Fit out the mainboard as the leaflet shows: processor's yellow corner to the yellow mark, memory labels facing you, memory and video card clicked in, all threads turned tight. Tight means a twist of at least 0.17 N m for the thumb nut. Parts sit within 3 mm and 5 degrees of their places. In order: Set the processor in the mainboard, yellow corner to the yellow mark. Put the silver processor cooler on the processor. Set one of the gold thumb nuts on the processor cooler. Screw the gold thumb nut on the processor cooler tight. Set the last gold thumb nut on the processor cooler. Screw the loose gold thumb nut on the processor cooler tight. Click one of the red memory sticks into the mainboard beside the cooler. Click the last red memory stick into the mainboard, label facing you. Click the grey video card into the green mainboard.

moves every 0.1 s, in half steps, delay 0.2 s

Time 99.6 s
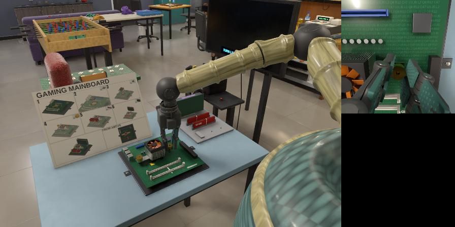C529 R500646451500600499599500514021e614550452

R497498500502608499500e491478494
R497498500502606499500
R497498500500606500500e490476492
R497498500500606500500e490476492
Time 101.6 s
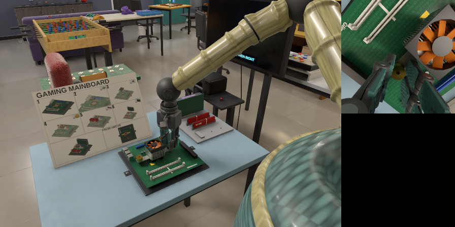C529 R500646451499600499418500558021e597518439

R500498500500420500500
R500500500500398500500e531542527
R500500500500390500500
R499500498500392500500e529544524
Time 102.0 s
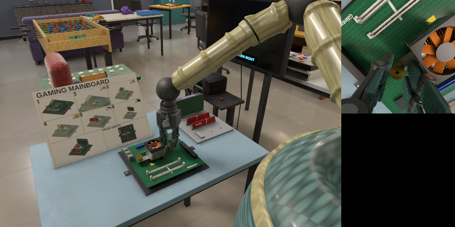C529 R500646451500600499402500520026e600522441

R499498498500394500500
R500500500500394500500e523538518
R500500500498392501500
R500502500498392501500e520536515
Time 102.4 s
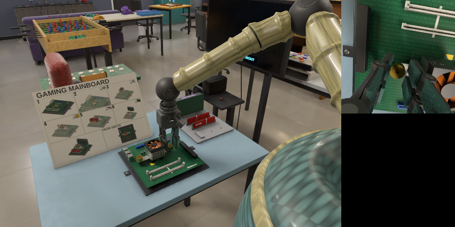C529 R500646451500600500417500444026e605530445

R500500500501392502500e518534515
R500500500501394502500
R500500500500394500500e512528511
R499500498500394500500
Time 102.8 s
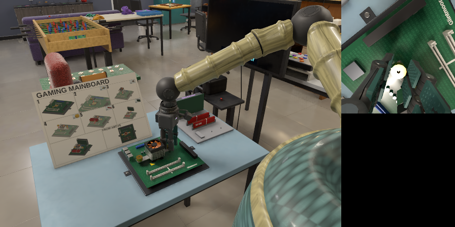C529 R500646451500600500473500404026e608536448

R500500500500394500500e512532511
R500500500500394500500
R500500500500394500500e509528509
R499498498500392500500
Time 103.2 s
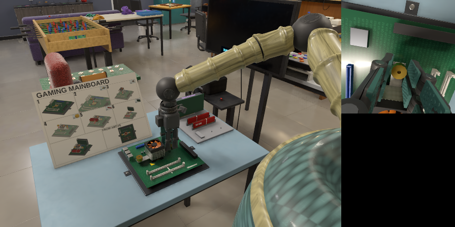C529 R500646451500600500558500418026e611543450

R500500500500392500500e510524508
R500500500498392501500
R499500498498394501500e509524506
R499498498500400500500
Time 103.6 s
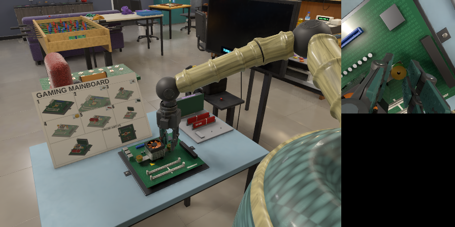C529 R500646451500600500597500475026e613547451

R499500498500412500500e506518505
R500500500500444500500
hold
R500500500501496502500
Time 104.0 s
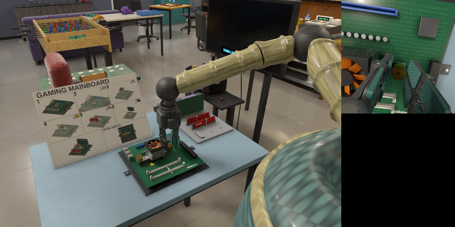C529 R500646451500600499591500542026e614551453

hold
hold
R499500498500516500486
R499502498499536498500
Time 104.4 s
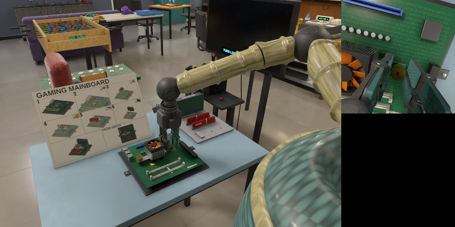C529 R500646451499600500589501546026e615551453

R499500498500564500500e493492497
R499500498500588500500
R497500500500600500500e492486496
R497500500500606500500
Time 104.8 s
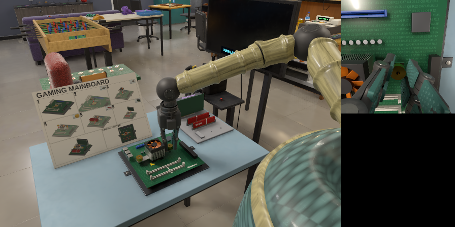C529 R500646451500600500599500513021e614550452

R497500500500608500500e491480494
R497500500500608500500
R497500500500608500500e488478494
R497500500500608500500
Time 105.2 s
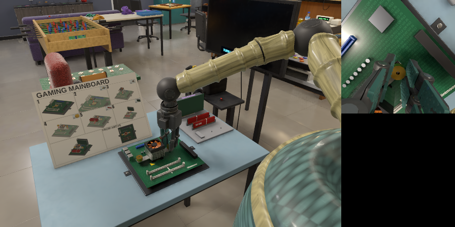C529 R500646451500600500579500439021e613546451

R497500500500608500500e487478492
R496500501499606498500
R496500501499608498500e484476491
R496500501500608500500
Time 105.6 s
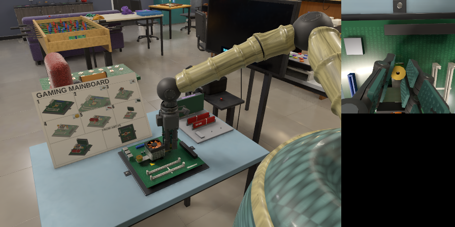C529 R500646451500600499503499400021e610539449

R496500501500608500500e485472489
R496500501502608499500e482472488
R496500501502600499500
R496500501500574500500
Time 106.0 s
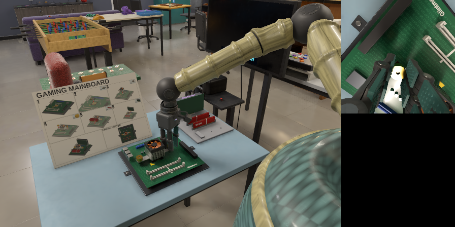C529 R500646450500600499438499421021e607535447

R497500500500550500500e490486492
R497500500500540500500
R497500500502536499500
R497500500502536499500e492488496
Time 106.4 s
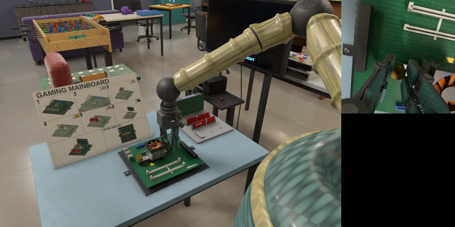C529 R500646450500600499407500464021e604529445

R497500500500538500500
R497500500500538500500
R497500500500538500500
R497500500500538500500e493490493
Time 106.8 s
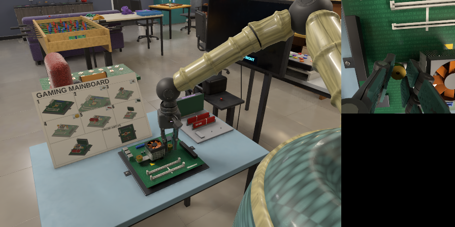C529 R500646451500600499401500486021e603527444

R497500500500538500500
R497500500500538500500
R497500500500538500500e488486494
R497500500500532500500
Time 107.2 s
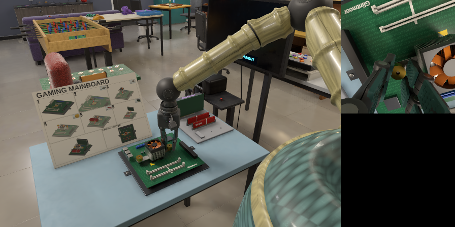C529 R500646451500600499401500517021e601523442

R497500500500526500500
R497500500500522500500
R497500500500522500500e495494496
R497500500500522500500
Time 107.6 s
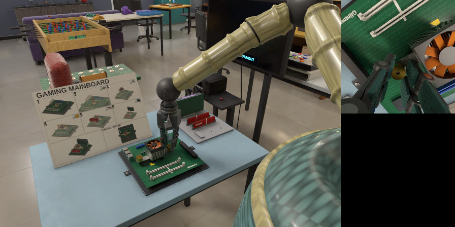C529 R500646451500600499407500536021e599521440

R497500500500520500510
R497500500500508500506
R497500500500494500500
R500500500500484500500
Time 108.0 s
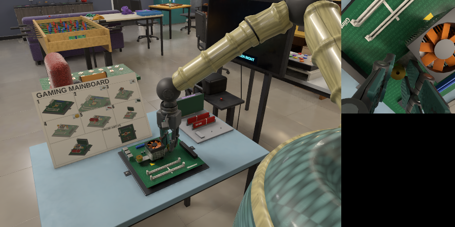C529 R500646451500600499411500546031e598520440

R500500500500482500500e507512507
R499500498500482500500
R499500498500478500500
R499500498500448500500e514520512
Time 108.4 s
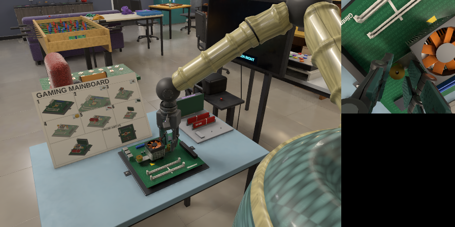C529 R500646451500600499406500535027e599522441

R499500498500414500500
R500500497500396500500e527540520
R499500498500392500500
R500500500500392500500e523538518
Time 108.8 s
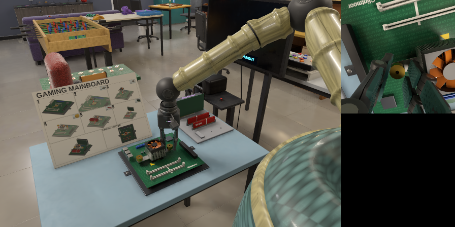C529 R500646451500600500400500491027e601525443

R500500500500392500500
R500500500500392500500e520536515
R500500500500392500500
R500500500498392501500e516532513
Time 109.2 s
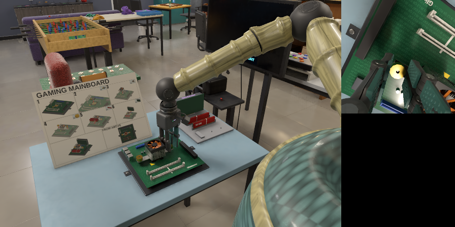C529 R500646451500600500438500422027e606533446

R499500498498392501500e514532512
R500500500500392500500e512530511
R500500500501392502500
R499498498501394502500e510524508
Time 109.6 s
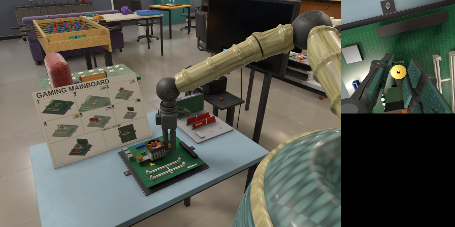C529 R500646451500600499523499403027e610541450

R499500498500396500500
R500502500500396500500e507524507
R500500500500398500500e510524508
R502500499500396500500
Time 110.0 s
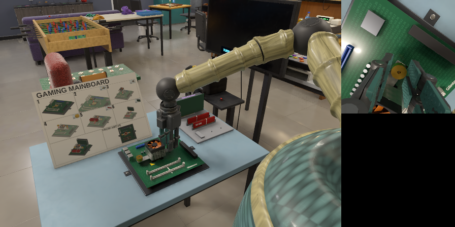C529 R500646451500600500585500447027e612546451

R499498498500396500500e506520505
R499498498500396500500
R500500500500398500500e509524506
R500500500500406500500
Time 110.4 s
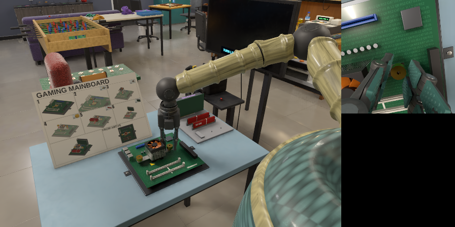C529 R500646451500600500598500520027e614550452

R500500500500422500500
R499500498500460500485
R499500498500510500500e503504500
R499500498500554500500e500498500
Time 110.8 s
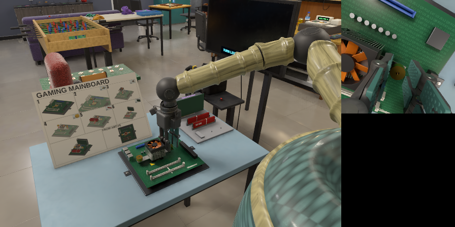C529 R500646451500600500574500568027e615552453

R499500498500586500500
R497500500500602500500e492482496
R497500500500608500500
R497500500500598500500e492486496
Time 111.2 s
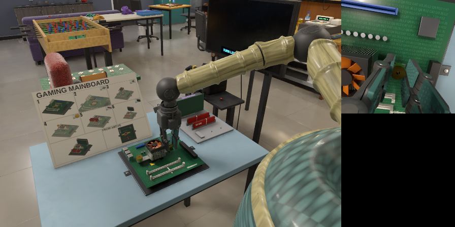C529 R500646451500600500596500530021e614551453

R497500500500572500500
R497500500500550500500
R500500500500498500500
Re501506502
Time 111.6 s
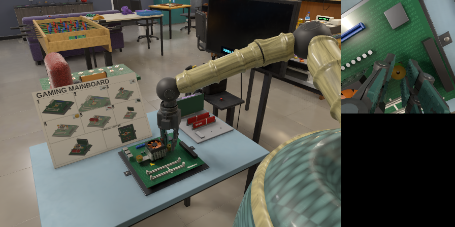C529 R500646451500600500595500470021e613548452

hold
hold
hold
R497500500500514500500
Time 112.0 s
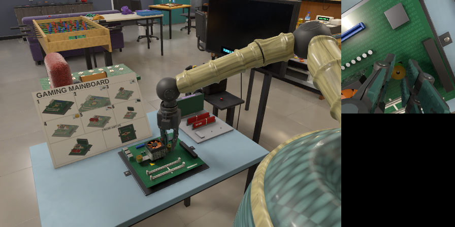C529 R500646451500600500597500475021e613548452

R497500500500532500500
R499500498500554500500e496492498
R499500498500570500500
R499500498500578500500e495488496
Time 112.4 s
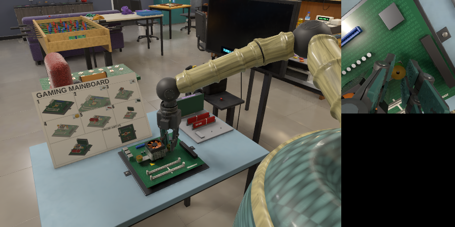C529 R500646451500600500592500461021e613547452

R497500500500574500500
R498500501500548500500
R500500500500520500500
R500500500500508500500
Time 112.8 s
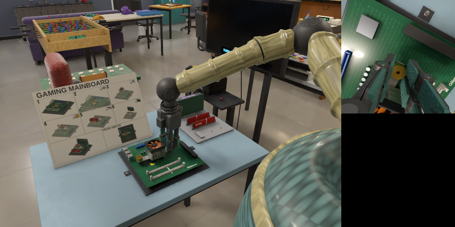C529 R500646450500600500561500420021e612544451

hold
hold
R497500500500502500510
R500500500500502500506
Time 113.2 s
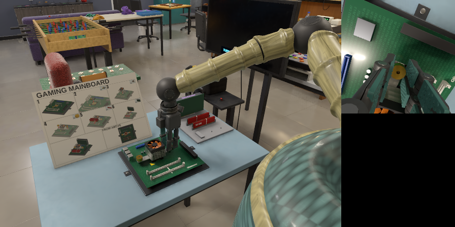C529 R500646450500600500559500419021e612544451

hold
hold
R499496498
R497480500
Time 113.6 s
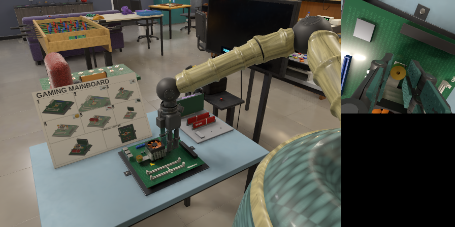C529 R500646451500600500558500419027e612544450

R500462500e508486494
R502448503501500502500e516480491
R510446510504500502500e525480490
R521452530514502510500e547478487
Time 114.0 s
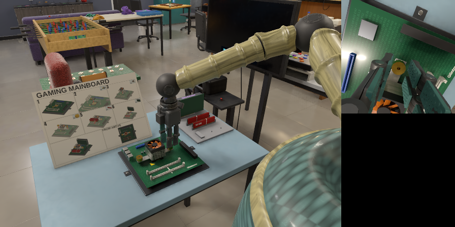C529 R500641451500600500558500418027e612542450

R532464546521502517500e573486486
R538474554527502520500e580492485
R541484555531502520503e577500485
R539490556533502519500e575504484
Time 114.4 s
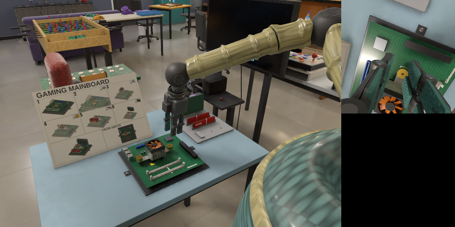C529 R505632458491599511556514419027e623538447

R541494559530504515506e570508485
R551496569522504511500e564514487
R559502578514504502500e558518489
R563504583504506495503e543518492
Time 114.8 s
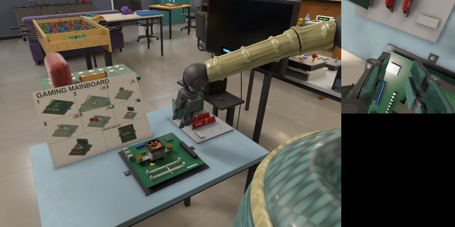C529 R514630470479592533551539424036e638539444

R562506579493506490500e528514495
R553508565481504487500e510510500
R542508553473502482500e490508507
R538510547470502482500e478510510
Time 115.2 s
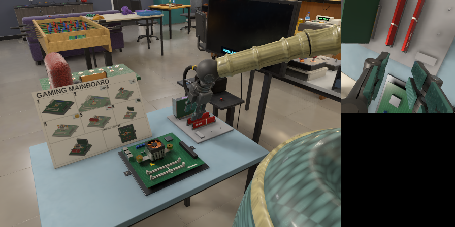C529 R528631488484593533550536421040e649542442

R534512542469502483500e473512514
R536516541470502485500e470516516
R534520542471502486500e470518516
R527528532480502489500e476522514
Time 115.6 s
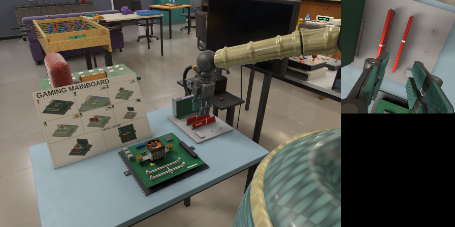C529 R537634499497600508552508415040e644546445

R517526520488502494500
R509516509
hold
R499500498
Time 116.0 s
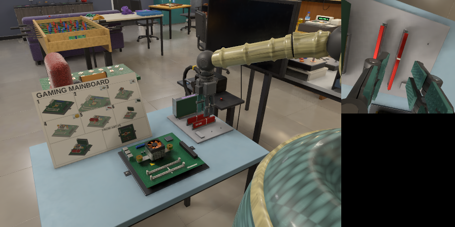C529 R542639504502600497551496414040e640549447

hold
R499502498500500500482
R499516498502500503500
R498532497505500507479
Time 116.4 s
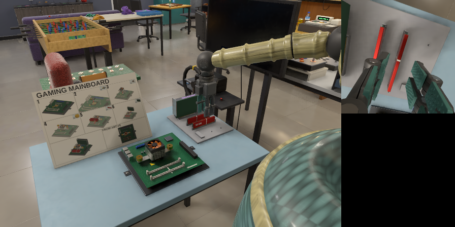C529 R542639504502600497551496414040e640549447

R498542497505500507500
R499540498
R499536498
R497530500e499518506
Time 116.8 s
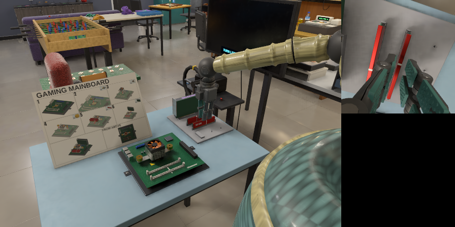C529 R541646504499600499551500414018e642552447

R499516498
R500504500
hold
R499498498500500500482
